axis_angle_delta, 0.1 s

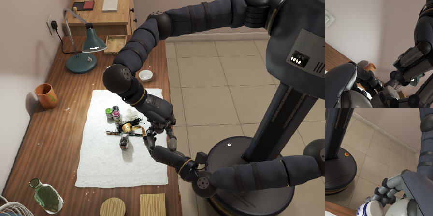R 523 -252 1034, -4 -6 -100, -56 83 -2, 22, tips 16 27 125, 24 65 126, 6 64 125, -10 42 56, -22 42 51. L 525 -251 1005, -65 -76 -1, -76 65 -3, 27, tips 15 -26 124, 21 -67 126, 4 -68 125, -12 -60 122, -27 -63 109. Camera 868 73 1653, -48 -44 -76, -67 74 0

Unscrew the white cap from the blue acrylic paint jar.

right position: -0.1 0.0 0.0; rotation: 0.01 0.08 1.00 20.2; gripper: 0.7; thumb: 0.0 1.3 -0.3; index: -0.1 -0.8 -0.2; middle: 0.0 -0.7 -0.2; ring: 0.0 0.0 0.0; little: 0.1 0.0 0.0
left position: -0.1 0.0 0.0; rotation: -0.35 0.02 -0.94 0.1; gripper: 1.1; thumb: 0.2 -1.5 -0.4; index: 0.0 1.1 -0.3; middle: 0.0 0.5 -0.1; ring: 0.0 -0.1 0.0; little: 0.0 0.0 0.0
